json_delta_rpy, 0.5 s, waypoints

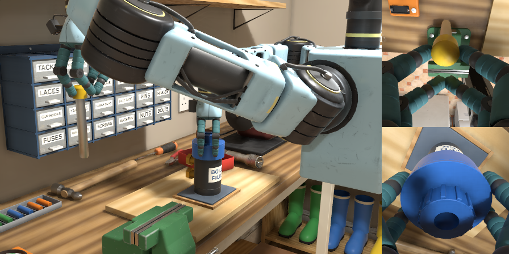R 431 -67 156, 0 0 -100, -54 84 0, 70, tips 19 -42 130, 19 44 131, -19 44 131, -19 -42 131. L 467 303 350, 0 -1 -100, 5 -100 1, 22, tips 19 19 130, 19 -19 131, -19 -6 127, -19 6 127. Base. Camera -144 830 474, 56 -79 -24, -82 -58 1

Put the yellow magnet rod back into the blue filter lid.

{"right": {"position": {"x": -1.7, "y": 0.3, "z": 0.9}, "rotation": {"roll": -0.2, "pitch": -0.4, "yaw": 24.7}, "grip": 0.80, "thumb": {"thumb_x": -0.9, "thumb_y": -10.8, "thumb_z": 0.0}, "index": {"index_x": 0.0, "index_y": 8.9, "index_z": 0.0}, "middle": {"middle_x": 0.0, "middle_y": 8.8, "middle_z": 0.0}, "ring": {"ring_x": 0.0, "ring_y": -10.1, "ring_z": 0.0}}, "left": {"position": {"x": -0.6, "y": 0.1, "z": 0.9}, "rotation": {"roll": 0.0, "pitch": -0.1, "yaw": 0.0}, "grip": 0.06, "thumb": {"thumb_x": 0.0, "thumb_y": -12.9, "thumb_z": -4.9}, "index": {"index_x": -2.0, "index_y": 21.0, "index_z": -9.0}, "middle": {"middle_x": 0.0, "middle_y": 5.8, "middle_z": -2.6}, "ring": {"ring_x": 0.0, "ring_y": -6.1, "ring_z": -3.1}}, "base": {"forward": 0.1, "left": 0.1, "turn_left": 0.0}}
